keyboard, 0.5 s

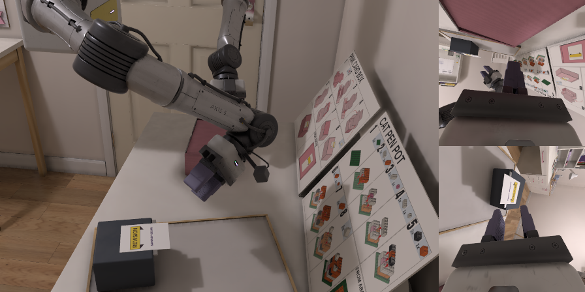R -29 513 708, -66 53 -53, -34 -84 -41, 32. L 40 530 1055, 8 67 -74, 99 3 14, 0. Base. Camera 1473, 1 51 86, 100 -3 0

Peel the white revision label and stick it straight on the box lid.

R> f10 s43 k9 e29 j7 x4
